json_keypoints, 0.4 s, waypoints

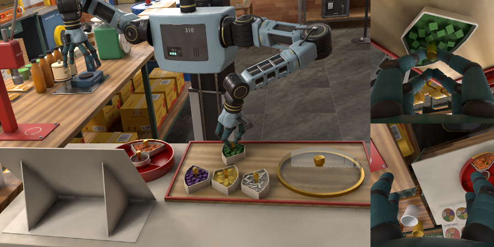R 351 -319 331, 0 0 -100, 0 100 0, 112, tips 19 -66 131, 19 66 131, -19 66 131, -19 -66 131. L 321 247 65, -12 -25 -96, 91 -42 0, 10, tips 19 12 130, 19 -14 131, -19 -4 131, -19 6 131. Base. Camera 1523 803 751, -78 -47 -42, -46 88 -12
{"right": {"points": [351.4, -319.1, 450.8, 351.1, -384.8, 330.7, 351.1, -253.1, 330.8], "thumb": [18.6, -65.8, 131.2], "index": [18.6, 65.7, 131.2], "middle": [-18.6, 65.7, 131.2], "ring": [-18.6, -65.7, 131.2]}, "left": {"points": [335.0, 276.7, 180.3, 334.6, 240.5, 64.9, 307.3, 253.2, 64.9], "thumb": [18.7, 12.1, 129.7], "index": [18.6, -14.3, 130.6], "middle": [-18.6, -3.8, 131.4], "ring": [-18.6, 6.0, 131.1]}, "base": [0.0, 0.0, 0.000]}

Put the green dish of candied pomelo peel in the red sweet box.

{"right": {"points": [351.1, -319.1, 450.8, 351.0, -384.8, 330.8, 351.0, -253.1, 330.8]}, "left": {"points": [334.6, 277.1, 212.8, 329.7, 243.1, 97.4, 311.6, 251.5, 97.4], "thumb": [18.7, -16.8, 111.6], "index": [18.6, 28.0, 97.0], "middle": [-18.6, 39.4, 90.3], "ring": [-18.6, -37.4, 91.8]}}
